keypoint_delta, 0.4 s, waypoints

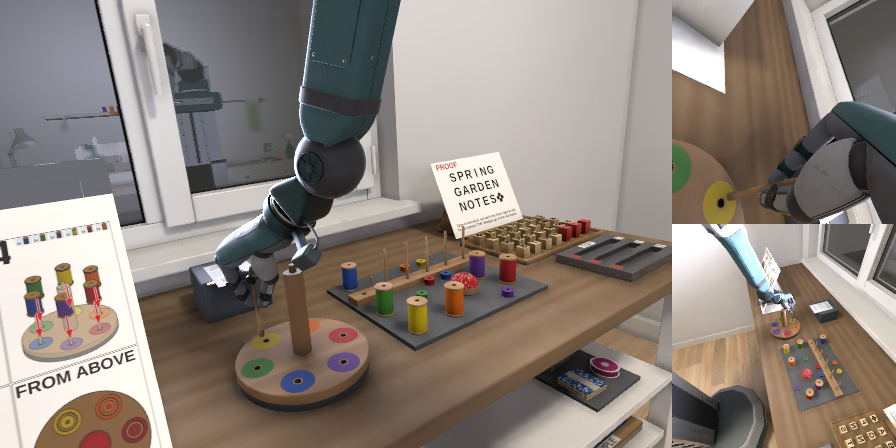R -133 231 502, -4 94 34, -97 -12 20, 0, tips 15 37 125, 17 55 126, 6 44 72. Base. Camera 323, -2 26 97, 100 9 0

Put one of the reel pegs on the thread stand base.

R506506500t500501500i500499499m500500500 B500500500
